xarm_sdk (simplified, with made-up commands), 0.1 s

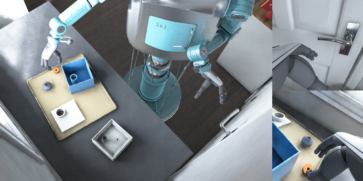R 210 -548 79, 16 19 -97, 78 -63 0, 47, tips 15 16 124, 21 78 125, 4 78 125. L 308 242 259, 69 0 -72, 1 -100 0, 96, tips 15 12 123, 21 -106 124, 4 -106 125. Base. Camera 866 -72 1460, -40 -2 -92, -19 98 7
right.set_servo_cartesian([209.7, -548.1, 79.4, -180.0, -14.4, 51.3])
right.set_gripper_position(414)
right.move_thumb(15.2, 16.0, 124.2)
right.move_index(21.1, 77.8, 125.4)
right.move_middle(4.1, 77.8, 125.4)
left.set_servo_cartesian([307.8, 242.3, 259.3, 180.0, -43.8, 0.4])
left.set_gripper_position(850)
left.move_thumb(15.1, 11.9, 123.1)
left.move_index(21.2, -105.6, 124.3)
left.move_middle(4.1, -106.1, 125.3)
base.move(0.0, 0.0, 0.0)

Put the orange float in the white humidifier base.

right.set_servo_cartesian([209.8, -547.9, 67.7, -180.0, -13.8, 51.3])
right.set_gripper_position(419)
right.move_thumb(15.2, 15.5, 124.4)
right.move_index(21.1, 78.2, 125.6)
right.move_middle(4.1, 78.3, 125.7)
left.set_servo_cartesian([307.8, 242.4, 259.3, 180.0, -43.8, 0.4])
